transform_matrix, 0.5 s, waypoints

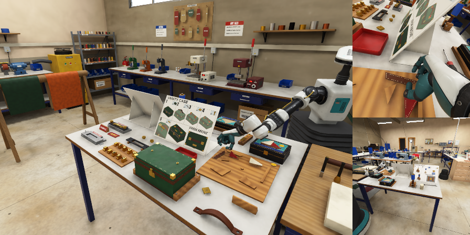R 411 -777 868, 25 -28 -93, -76 -65 0, 18, tips 17 24 107, 18 69 107, 6 44 74, -10 41 66, -22 39 59. Base. Camera 1426 -952 1457, -92 -9 -37, -10 100 0
matrix: 0.604 -0.758 0.247 0.411 -0.704 -0.652 -0.282 -0.777 0.375 -0.004 -0.927 0.868; gripper: 0.018; thumb: 0.017 0.024 0.107; index: 0.018 0.069 0.107; middle: 0.006 0.044 0.074; ring: -0.010 0.041 0.066; little: -0.022 0.039 0.059
base: 0.000 0.000 0.000

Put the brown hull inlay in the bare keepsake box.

matrix: 0.596 -0.766 0.241 0.420 -0.710 -0.643 -0.287 -0.788 0.375 0.000 -0.927 0.827; gripper: 0.017; little: -0.021 0.039 0.059
